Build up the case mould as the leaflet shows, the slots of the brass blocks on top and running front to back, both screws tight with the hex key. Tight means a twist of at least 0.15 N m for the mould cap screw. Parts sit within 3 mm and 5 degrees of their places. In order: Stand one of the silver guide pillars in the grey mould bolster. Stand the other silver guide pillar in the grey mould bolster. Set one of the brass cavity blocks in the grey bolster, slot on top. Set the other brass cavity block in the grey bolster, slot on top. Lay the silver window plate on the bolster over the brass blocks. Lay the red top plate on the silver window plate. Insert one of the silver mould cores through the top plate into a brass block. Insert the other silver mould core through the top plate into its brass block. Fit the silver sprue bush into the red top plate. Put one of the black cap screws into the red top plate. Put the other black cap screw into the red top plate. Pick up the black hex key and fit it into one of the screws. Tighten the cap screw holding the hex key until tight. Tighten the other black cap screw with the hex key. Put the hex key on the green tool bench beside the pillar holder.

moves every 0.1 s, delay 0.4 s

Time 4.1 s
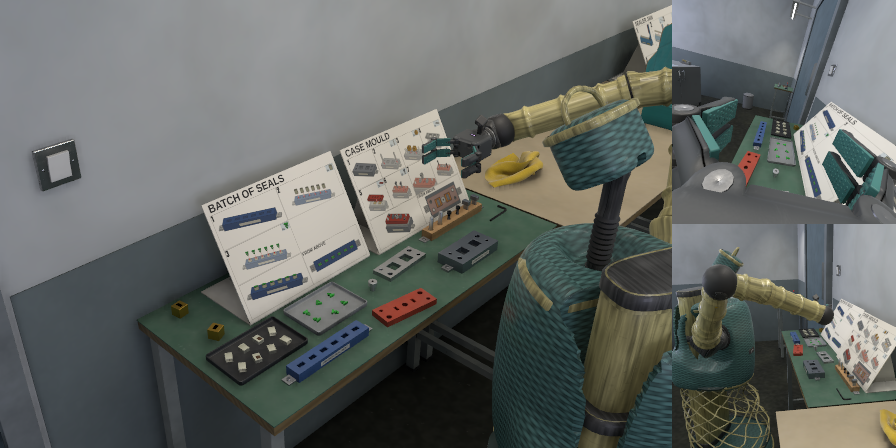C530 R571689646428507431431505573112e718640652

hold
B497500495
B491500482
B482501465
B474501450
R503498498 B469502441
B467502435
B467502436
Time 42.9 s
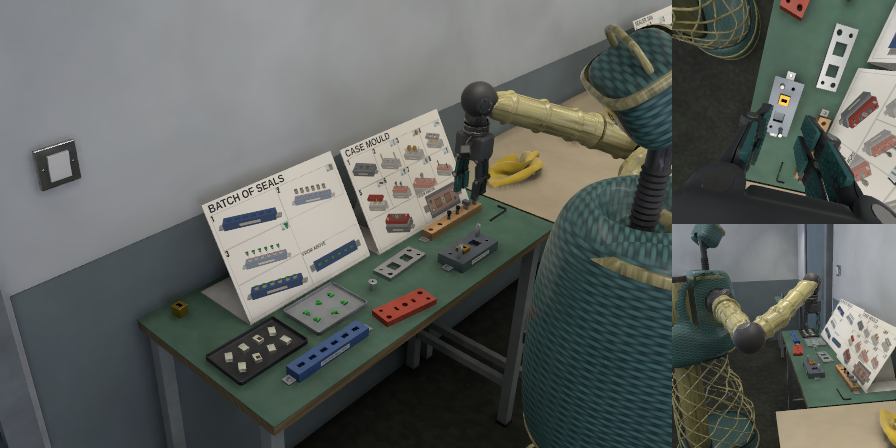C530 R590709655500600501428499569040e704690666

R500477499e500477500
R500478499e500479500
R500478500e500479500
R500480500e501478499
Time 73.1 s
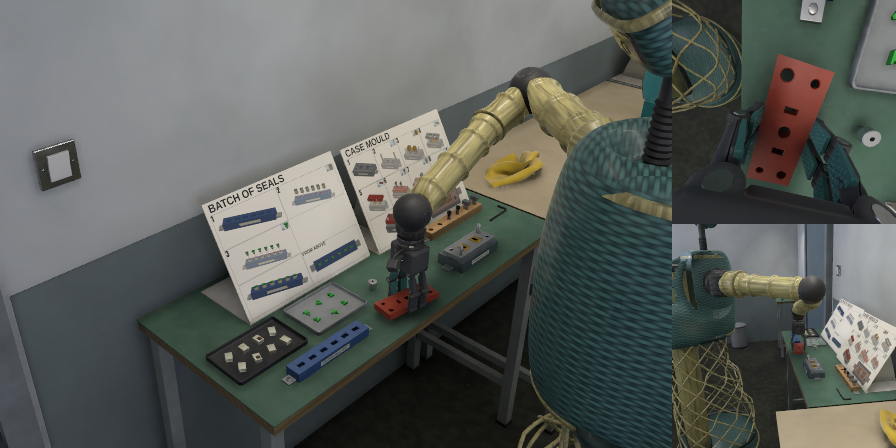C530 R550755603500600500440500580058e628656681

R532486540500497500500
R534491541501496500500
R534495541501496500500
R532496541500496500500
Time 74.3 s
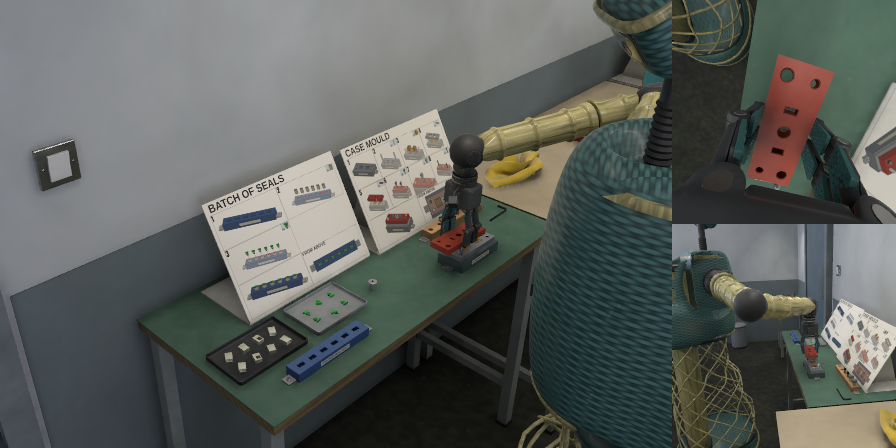C530 R586740649499600499430500571058e702661667

R506498508
R502497501
hold
hold
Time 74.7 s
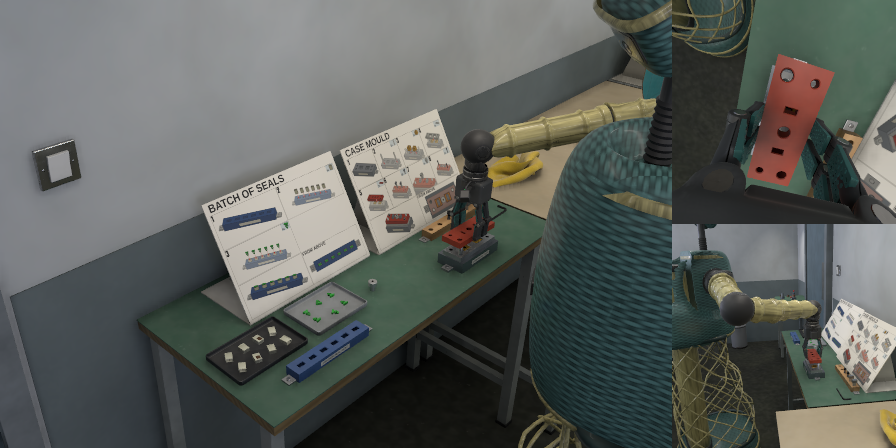C530 R594742659499600499428500570058e712662661

hold
hold
R499495496
R498495495
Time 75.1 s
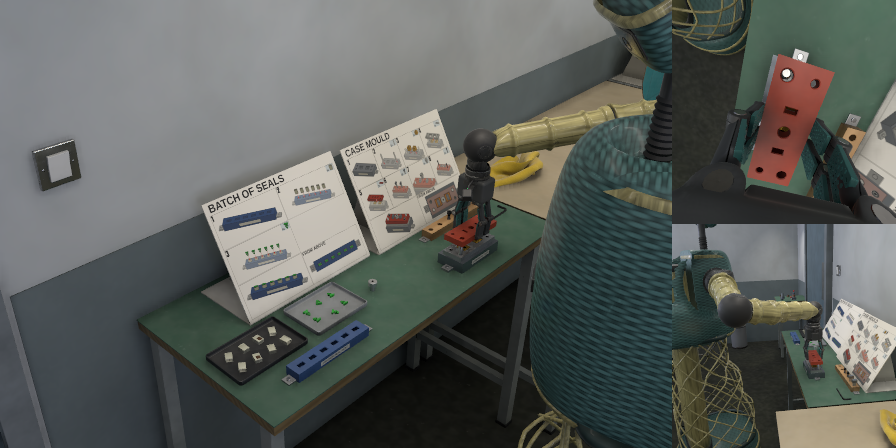C530 R595742660499600500428499570058e713662660

hold
hold
hold
hold
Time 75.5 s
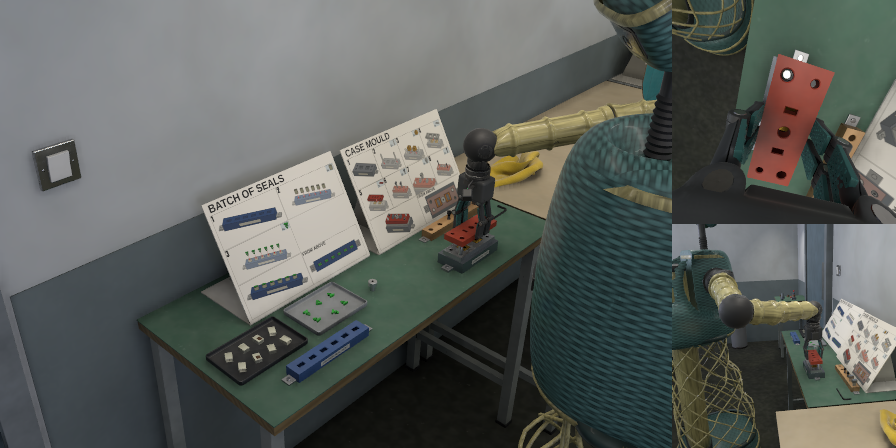C530 R595742660499600500428499570058e713662660

hold
R500500499
R500502500
R500503500501499499500
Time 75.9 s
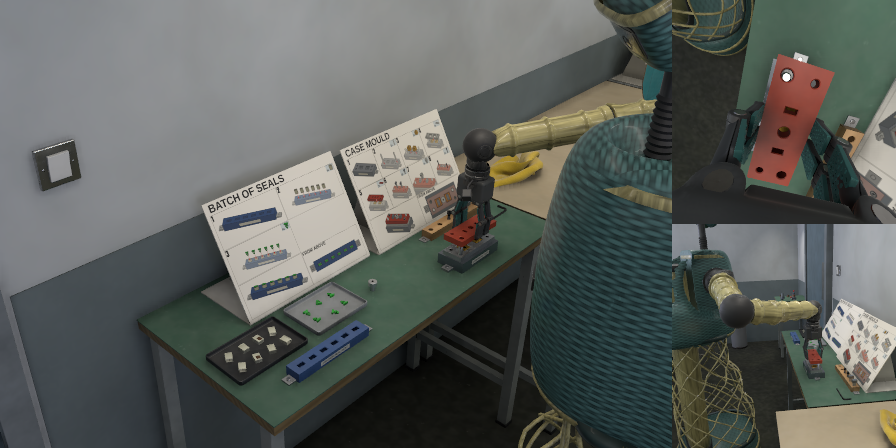C530 R594742659499600500428499570058e713662661

R501503500
R501503500500500500500
R501505500
R501507500
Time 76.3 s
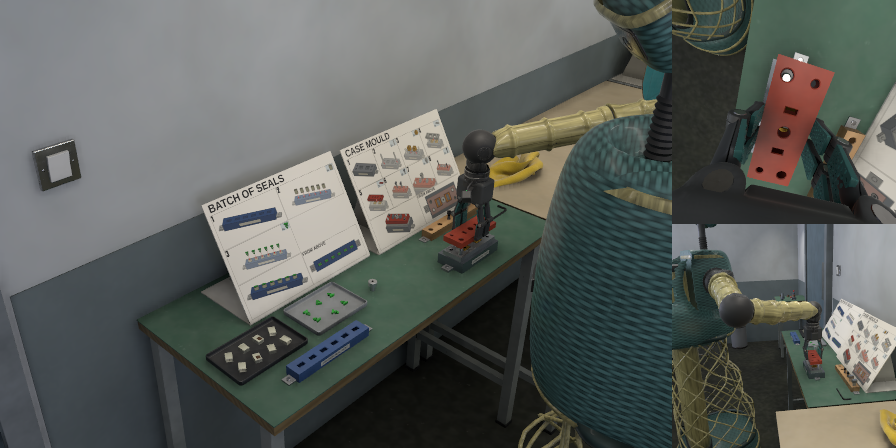C530 R594743659499600500428499569058e712662661

R500498501
hold
R500498501
hold
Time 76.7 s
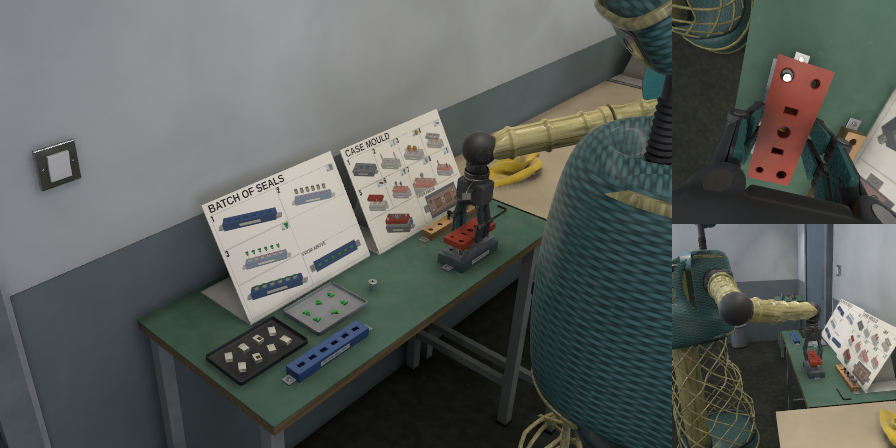C530 R594743659499600501428499569058e712662661

hold
hold
hold
R499490497
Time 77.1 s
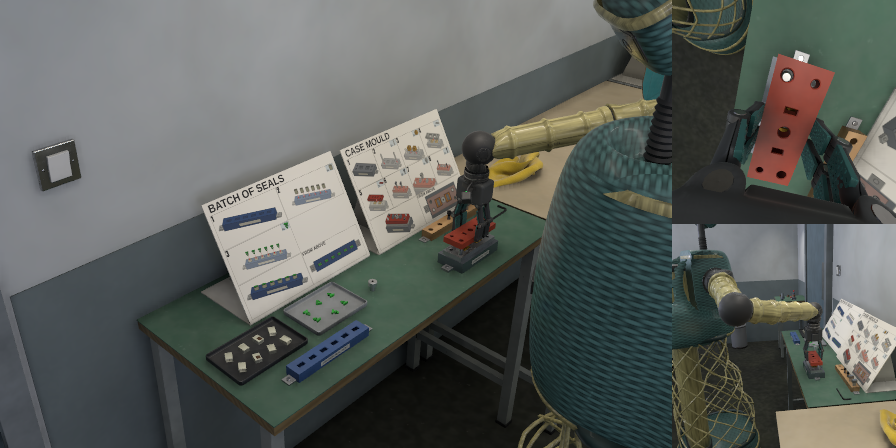C530 R594744660499600499428500569058e713662661

R499488497
R499490497500500500500
hold
hold
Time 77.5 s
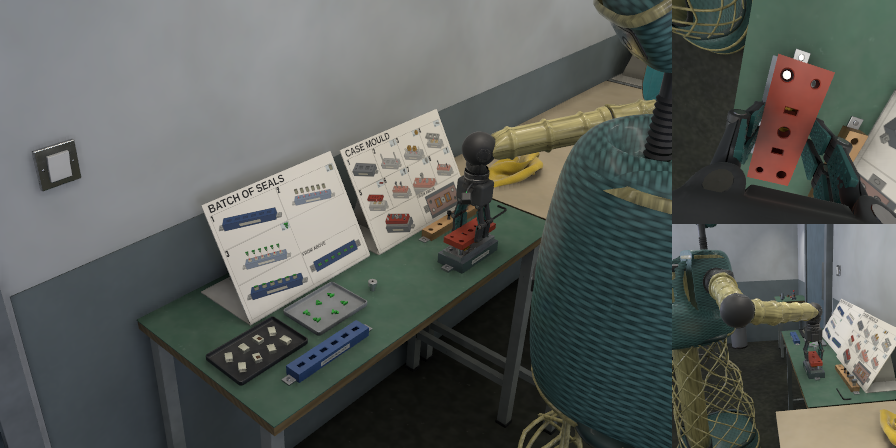C530 R594744660500600500428500569058e712662661

hold
hold
hold
R501498500
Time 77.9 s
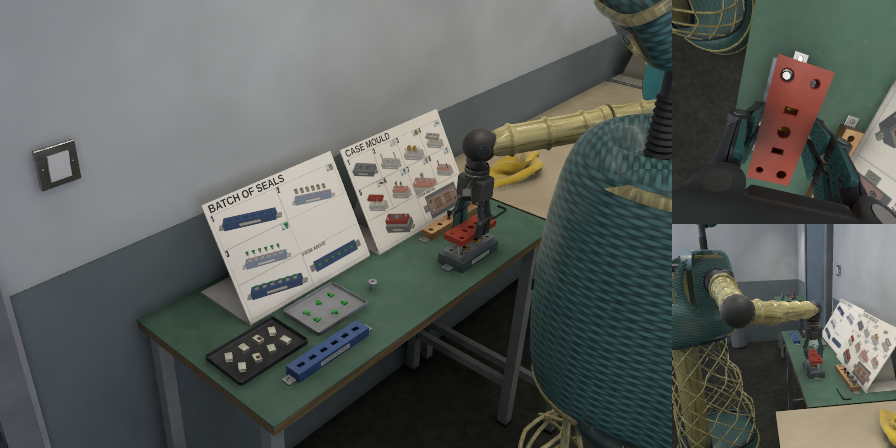C530 R594742660499600500428500569058e712662661

R501499501
hold
R501498500
hold
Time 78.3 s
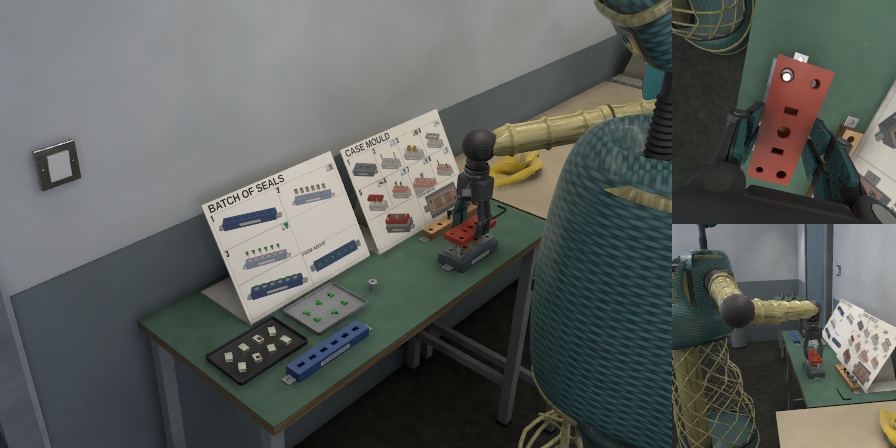C530 R594741659499600500428500569058e712662661

hold
R500498500
R500500500
R500502499
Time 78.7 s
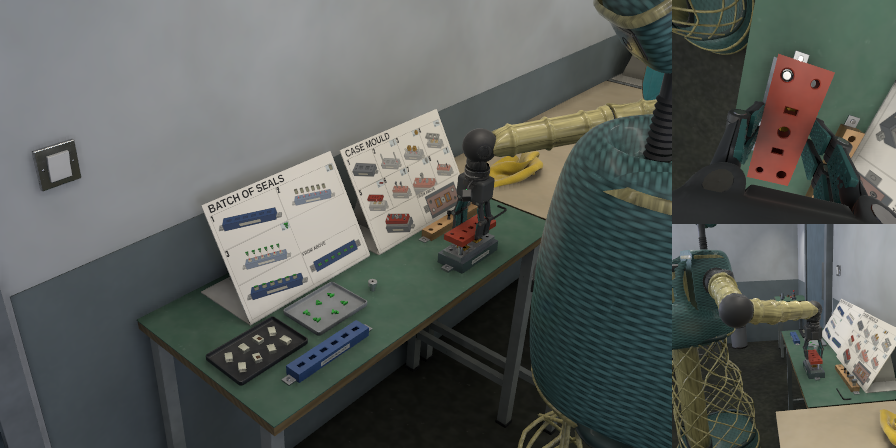C530 R595742660499600500428500569058e713662661

R500502499501500500500
R500502499
R500502499
R500502499
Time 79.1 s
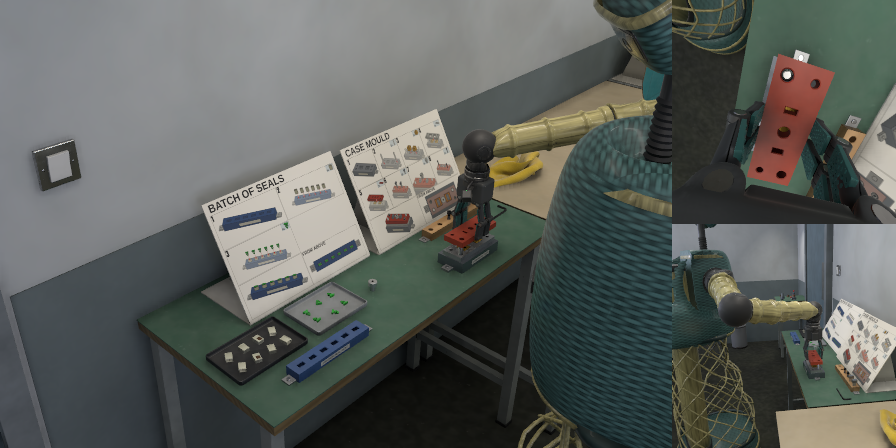C530 R595743660500600500428500569058e713662660

R500502499
R500501499
R500501498
R499502498
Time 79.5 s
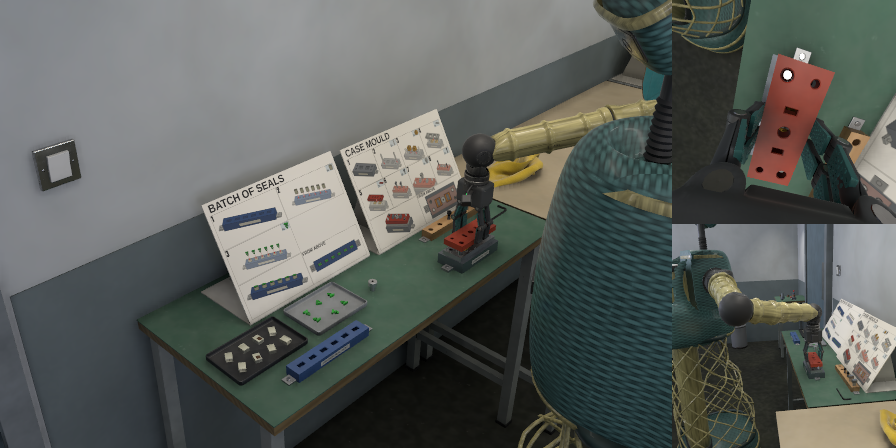C530 R595746660500600501428499569058e712662661

R499502498
R500501499
R500501499
R500500498
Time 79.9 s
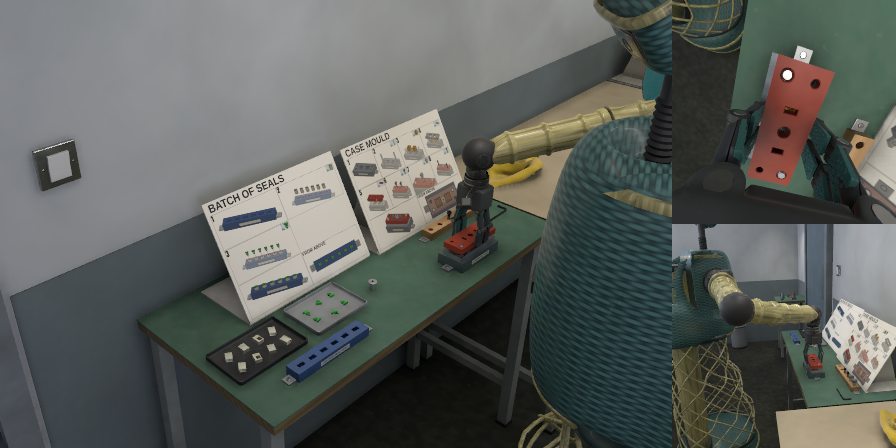C530 R595748660500600501428499569058e712662661

hold
hold
hold
R500501499500500500512
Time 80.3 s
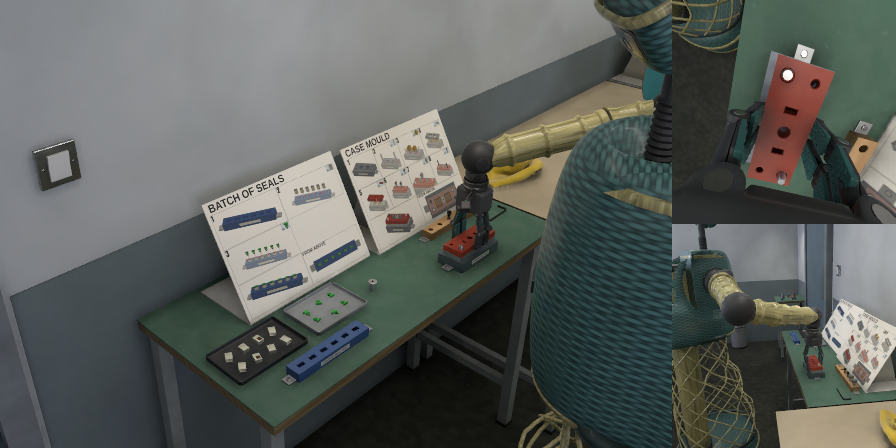C530 R595750660500600501428499569058e711662662

R500499499
hold
hold
hold
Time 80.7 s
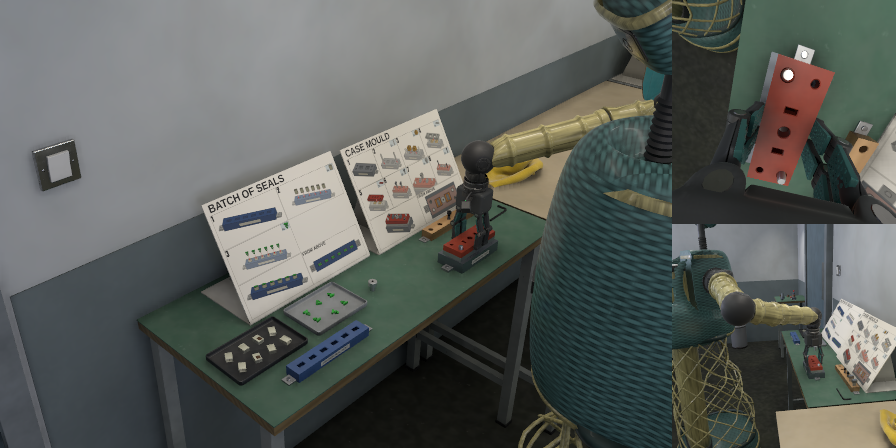C530 R595750660500600501428499569058e711662662

hold
hold
hold
hold
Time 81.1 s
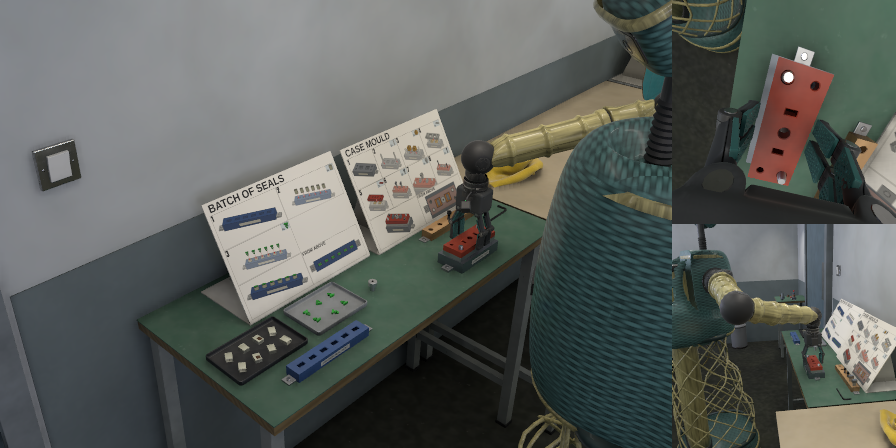C530 R594750659500600501428499569070e711662662

hold
hold
R500499501
hold
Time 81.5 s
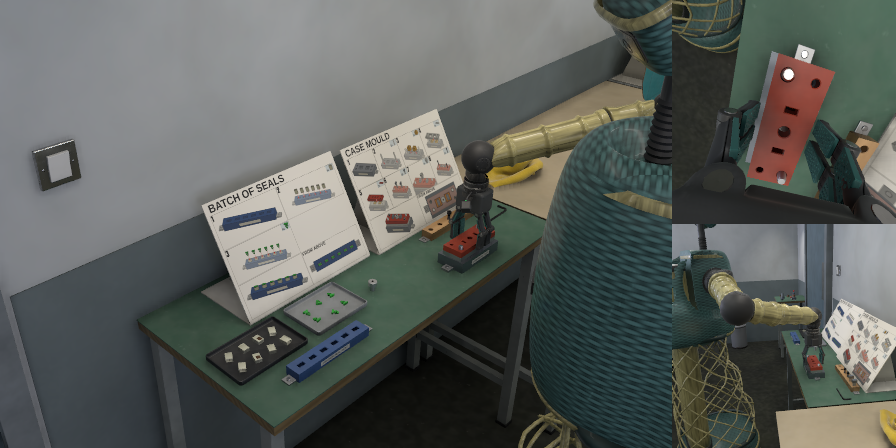C530 R595750660500600500428499569070e711662662

hold
hold
R500491499
R498483498
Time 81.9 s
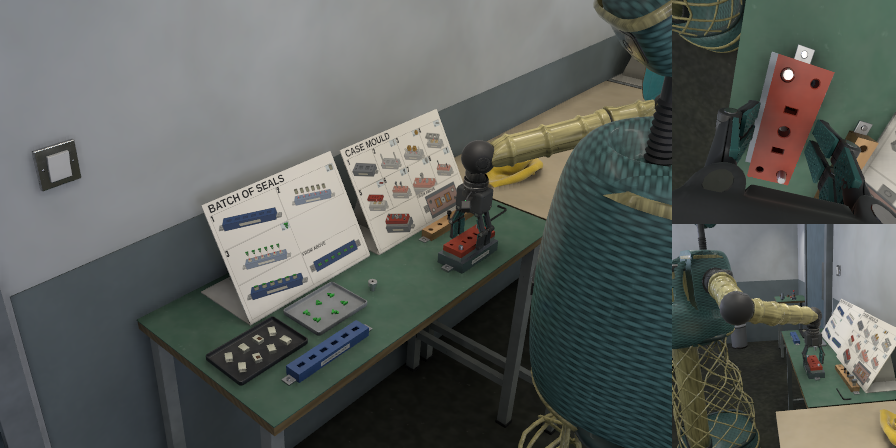C530 R595750660500600501428499569070e711662662

R490476497500501501500
R480474495499502503500
R468478493497504505500
R459485491496506508500
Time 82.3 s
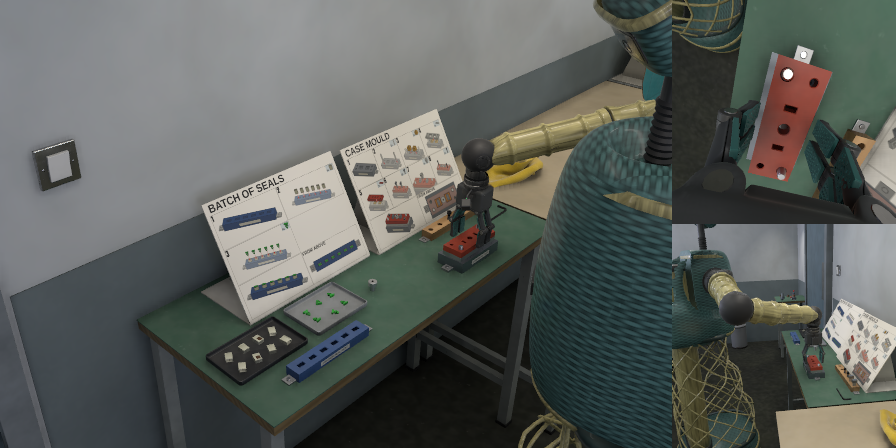C530 R595747660500600501428499569070e712662661

R456493491495508510500
R457498491495508510500
R463499492497507509500
R470499493498505507500
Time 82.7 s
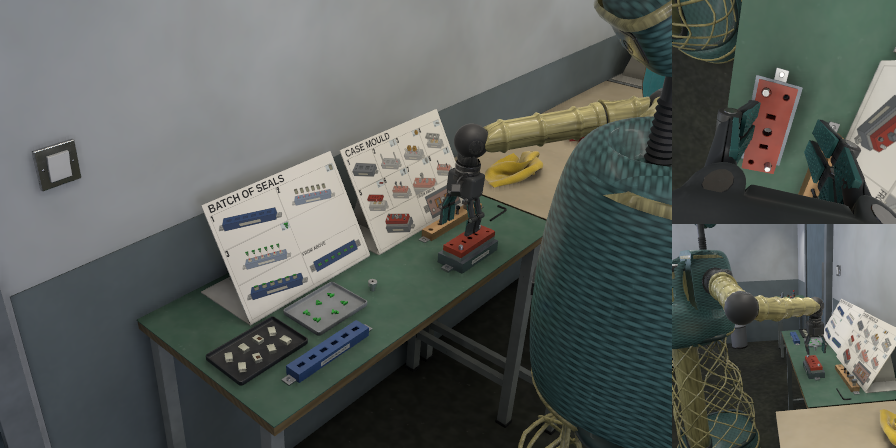C530 R584737658494600498431497572070e708662664

R476500494498503505500
R482500496499502503500
R490500498
hold
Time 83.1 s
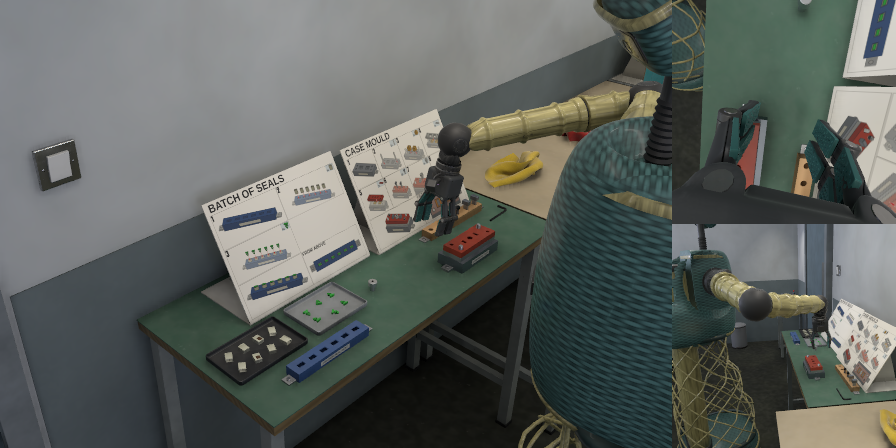C530 R567736654481598494440493580070e697660669

hold
hold
hold
hold
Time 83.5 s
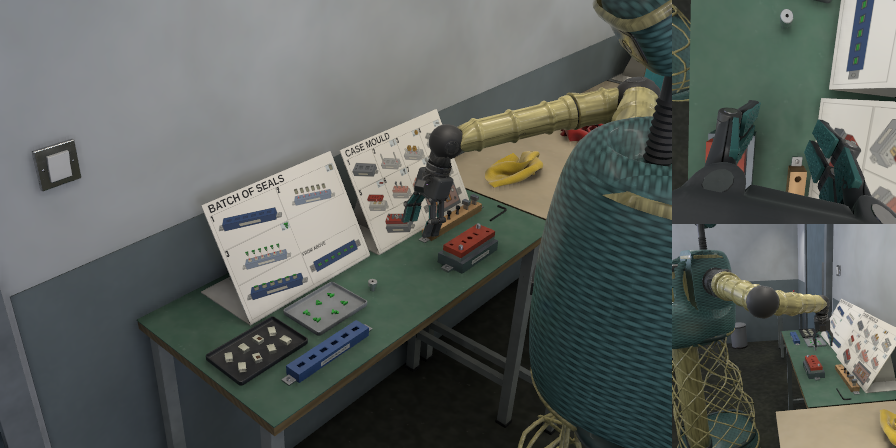C530 R560736653477597493442492581070e691659672

hold
hold
R500500500
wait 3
B500500497
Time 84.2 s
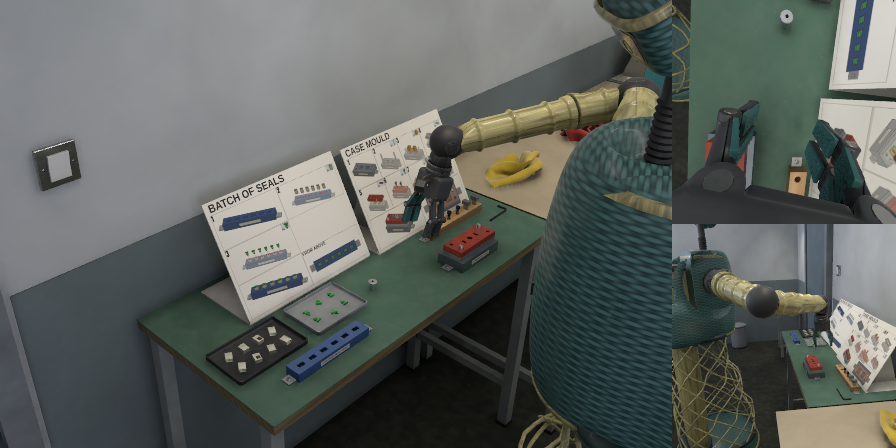C530 R560737653477597493442492581070e691659672

B500500490
B500500478
R502499500 B500500467
B500500456
B500500447
B500500439
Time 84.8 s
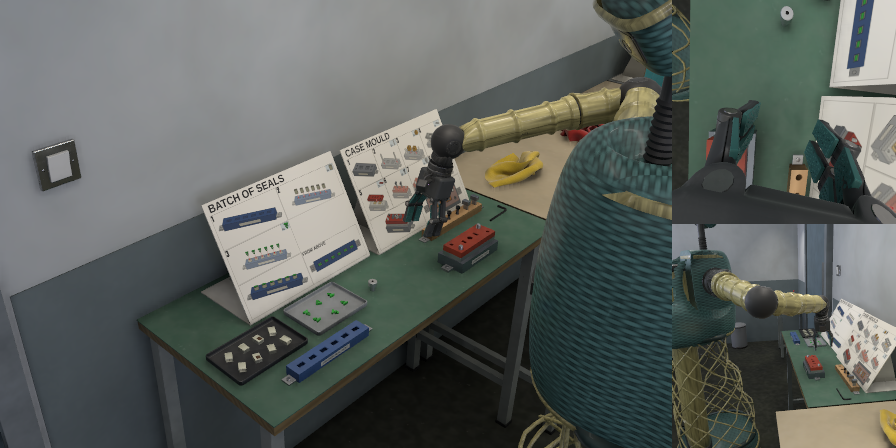C530 R562737654477597493443492582070e693659671

R501499499 B500500432
B500500427
B500500423
R500500499500501500500 B500500421
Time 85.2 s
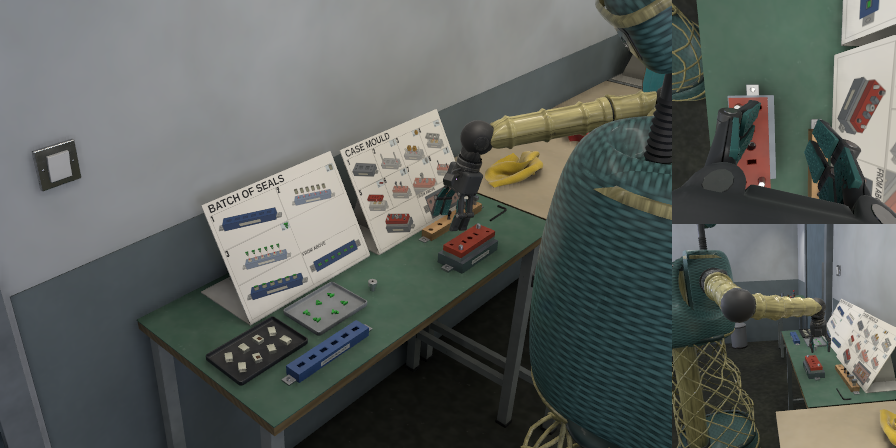C530 R584737663476597496454492588070e716659663

B500500422
B500500424
R499499500 B500500428
B500500434
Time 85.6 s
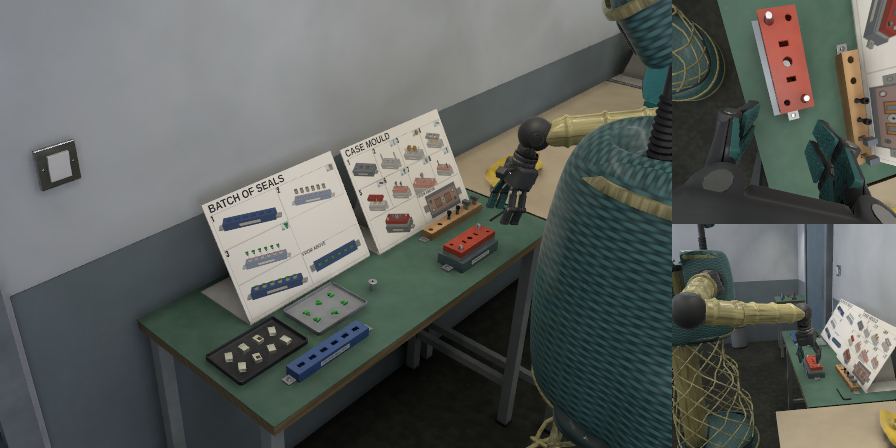C530 R622737671476597501474492596070e751659642

B500500441
B500500449
R498499499 B500500459
B500500469
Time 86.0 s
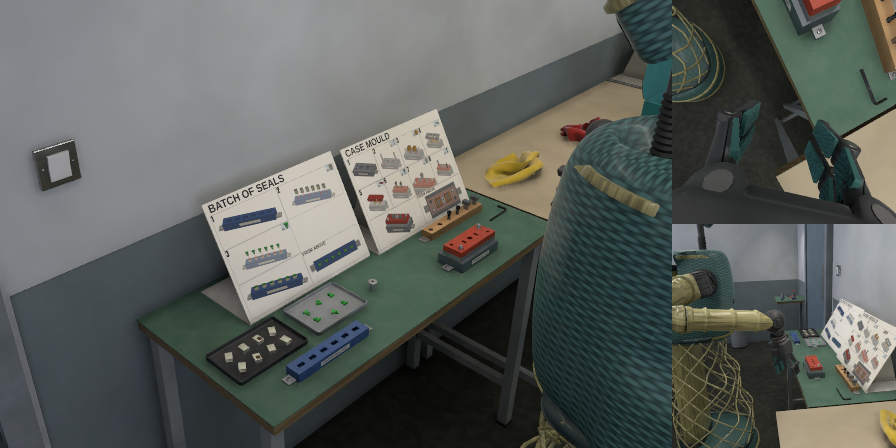C530 R664737670477597507498492600070e782659612

R498500501 B500500480
R498500501500499500500
hold
R498500500
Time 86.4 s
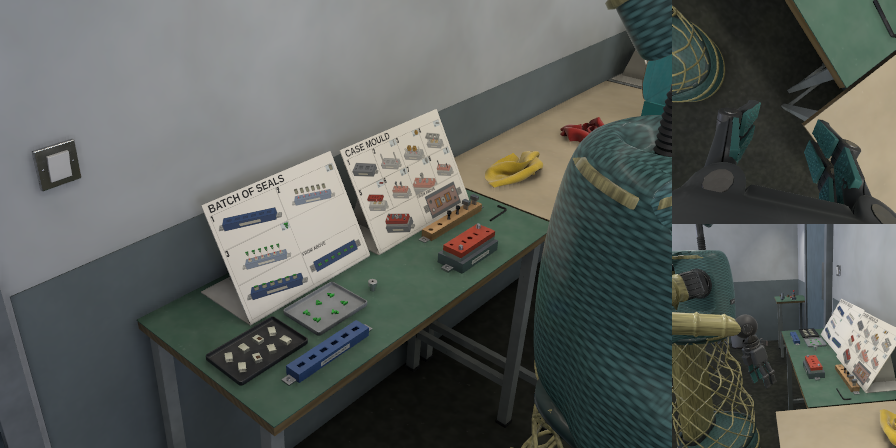C530 R691736664478597511513492599070e799659589

hold
hold
hold
R489500506500501501497
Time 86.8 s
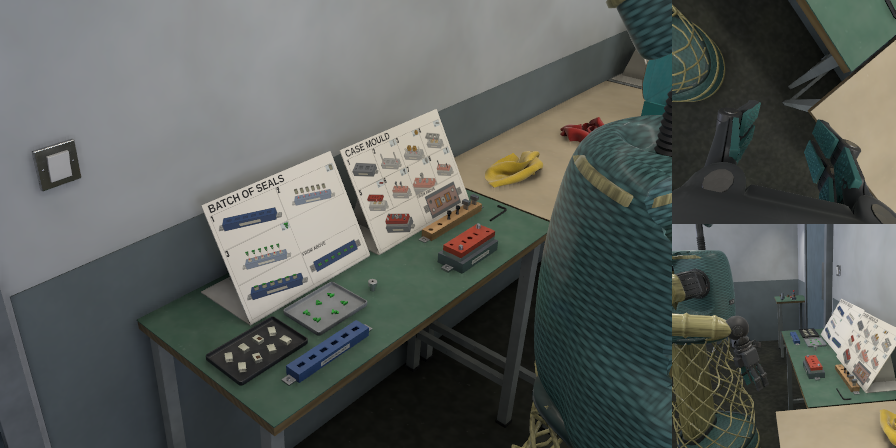C530 R697737663478597511516492598070e802659583

R478499514500503503493
R466499522501504505500
R458499527502505508495
R454499529503507510500
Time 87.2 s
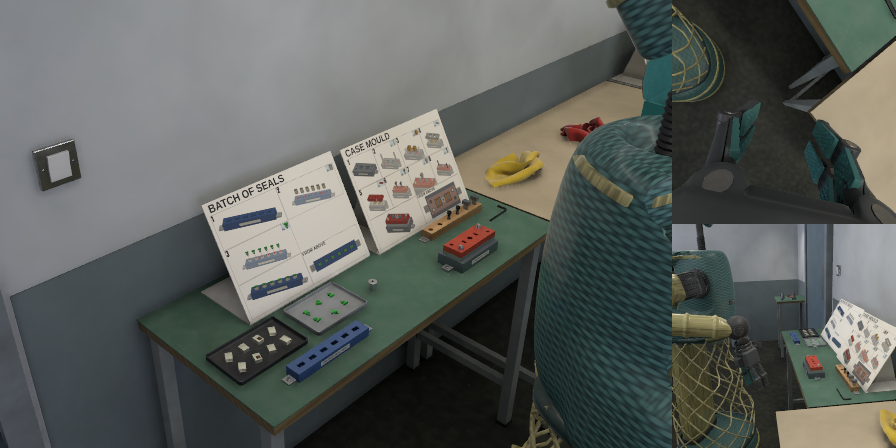C530 R696737663478597511516492598070e802659584

R455499530504509511495
R454499530505510513500
R452499530505510514495
R452498530506511515500
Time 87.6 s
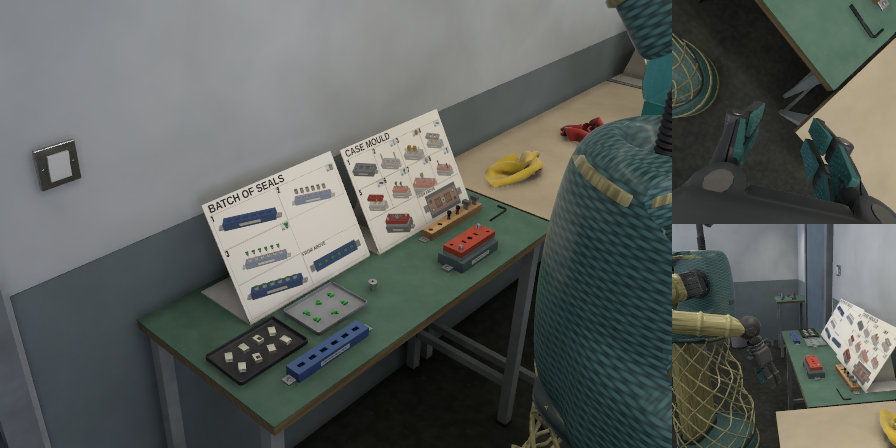C530 R683737672472595513522493597058e796655597

R453498530507511515495e478500527
R454499530507512515500e477504527
R455499530507512516495
R455499529506511515500
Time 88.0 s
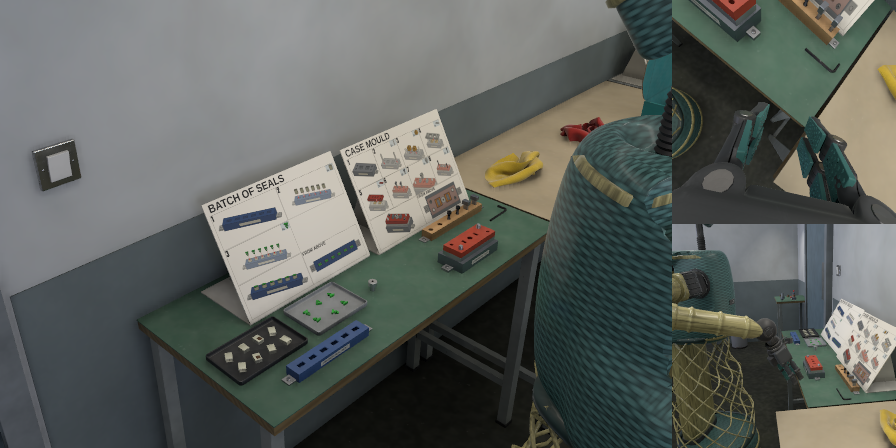C530 R663737685458588523537493593047e786651613

R456500527506509513500
R463502524506508511500
R470503520505507509497
R474503518504505507500
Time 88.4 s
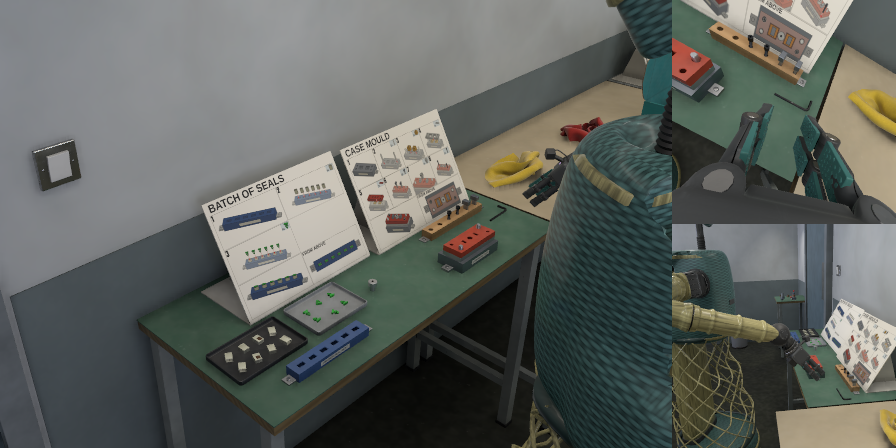C530 R643736698446574539554495584037e774651625

R473504518503504505500
R472506517503504504500e479523513
R473507517504503504500
R479506515503503503500
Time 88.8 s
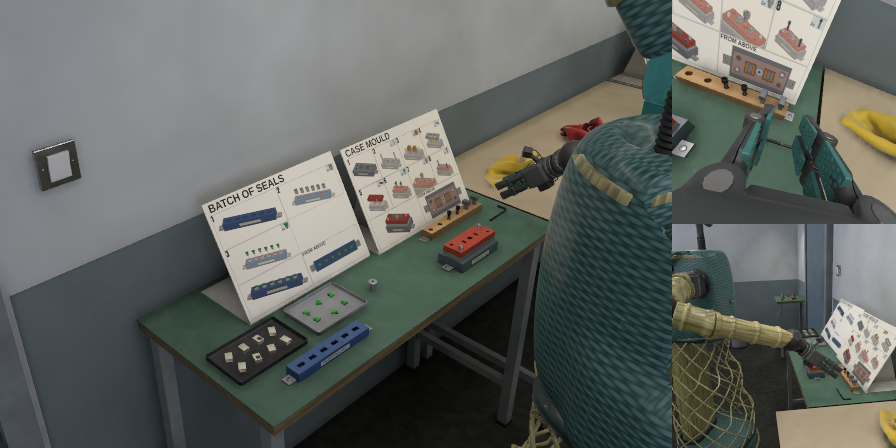C530 R626737709440562550564499577034e763658635

R484504512502503503497
R491502506502502502497
R497500501501500500497
R500499500
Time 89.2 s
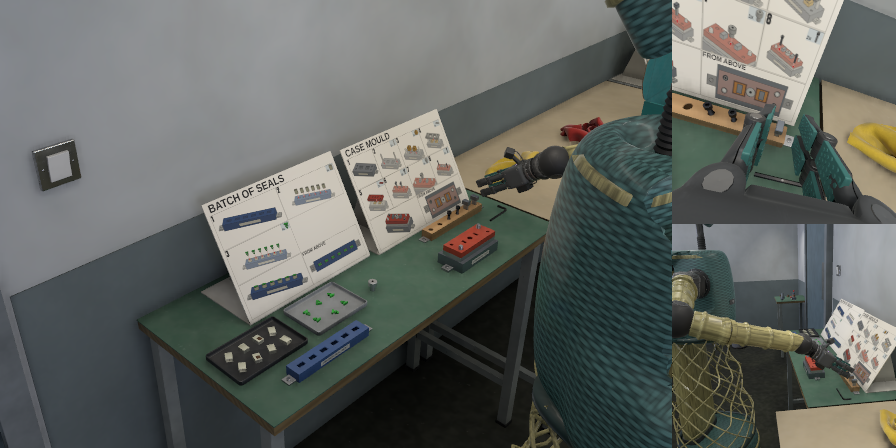C530 R614740717439556556567500574034e754666641

hold
hold
hold
hold
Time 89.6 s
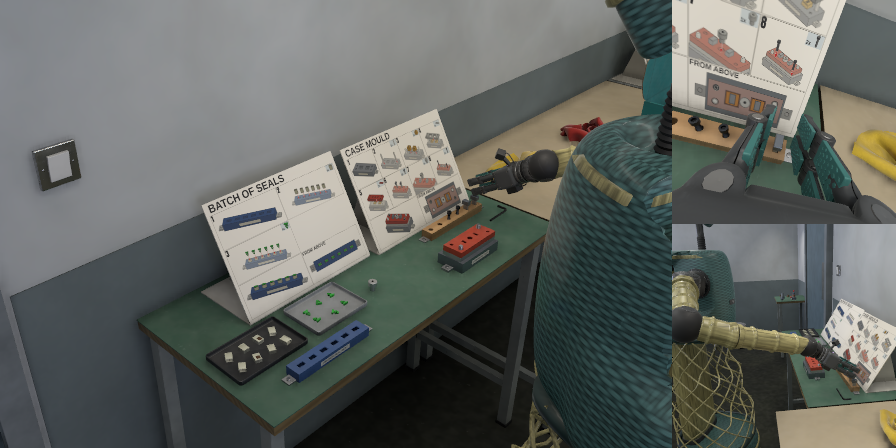C530 R610741720439554558569500572031e750670643

hold
R498506502
R496511505500500500497
R494513506
R494511505
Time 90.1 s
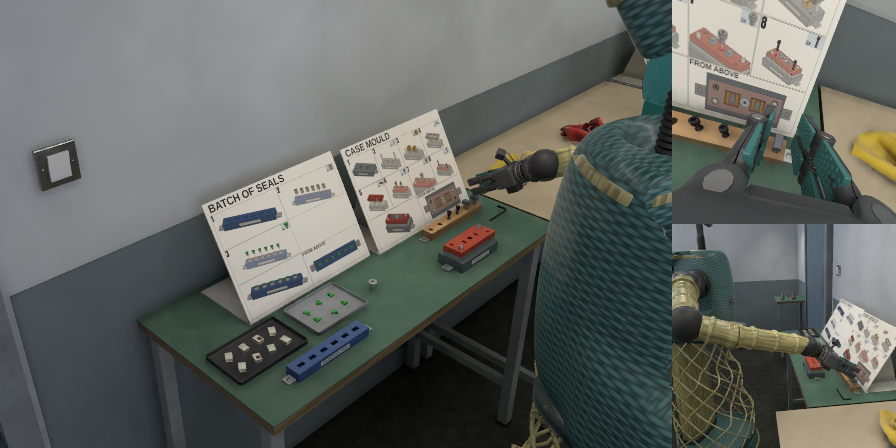C530 R610741720439554558569500572031e750670643

R496508503
R498504501
hold
hold
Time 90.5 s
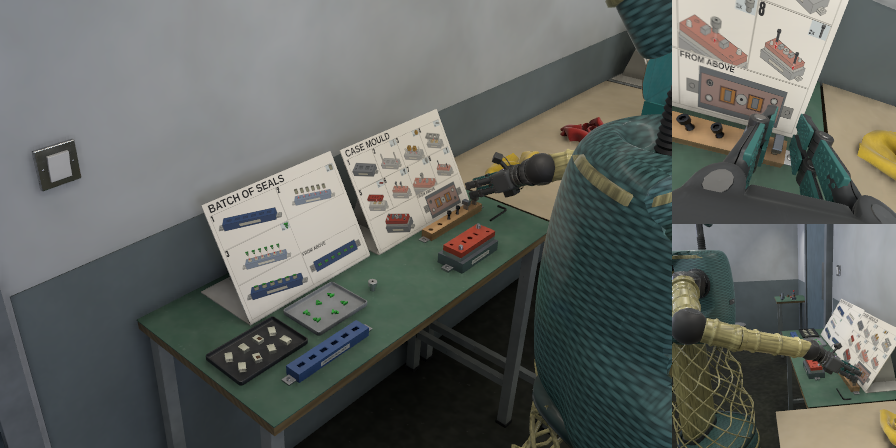C530 R608746722439554558569500572028e747672644

R498500499501500500472
hold
hold
R500499500
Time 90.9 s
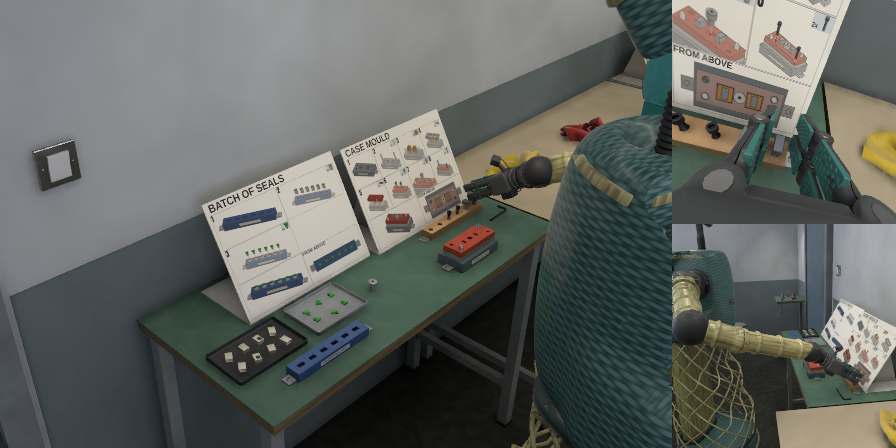C530 R608748723439554558569500572028e746673645

R501499500
hold
hold
R500494499
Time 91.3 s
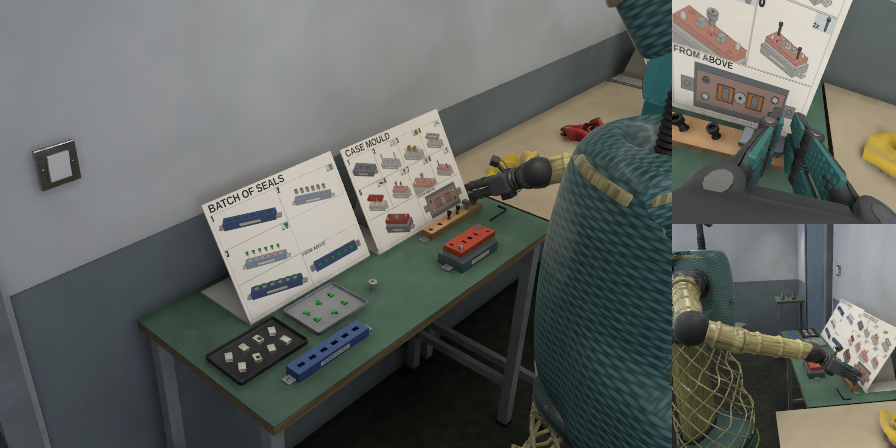C530 R607748723439553558569500572012e746674645

R500488499
R500483499
R499481498
R498474489
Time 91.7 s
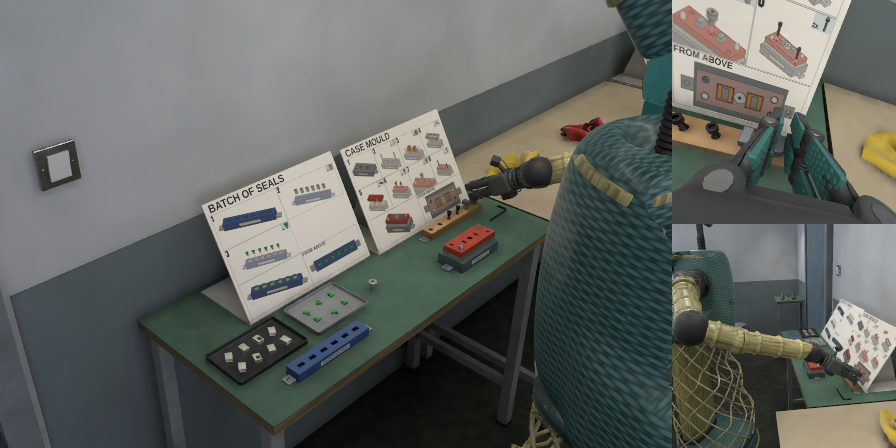C530 R608748723439553558569500572012e746674645

R496468477
R494466464
R492470456499500500500
R491479450e509501494
